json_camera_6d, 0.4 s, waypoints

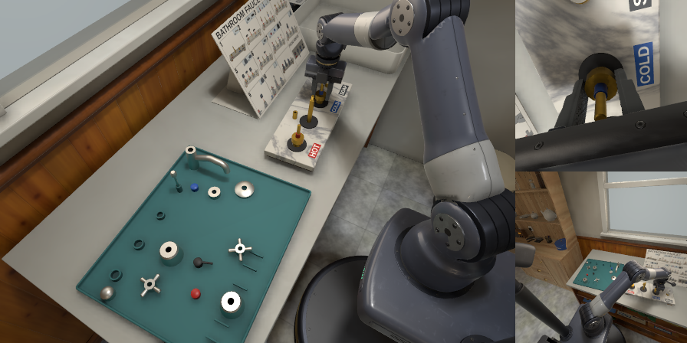R 203 -248 1018, 2 58 81, 93 28 -22, 35. Base. Camera 749, -2 -59 -81
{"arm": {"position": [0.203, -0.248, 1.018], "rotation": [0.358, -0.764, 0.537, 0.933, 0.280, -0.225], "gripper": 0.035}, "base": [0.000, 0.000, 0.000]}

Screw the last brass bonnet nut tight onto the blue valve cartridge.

{"arm": {"position": [0.203, -0.247, 1.018], "rotation": [0.583, -0.664, 0.468, 0.812, 0.467, -0.349], "gripper": 0.000}, "base": [0.000, 0.000, 0.000]}
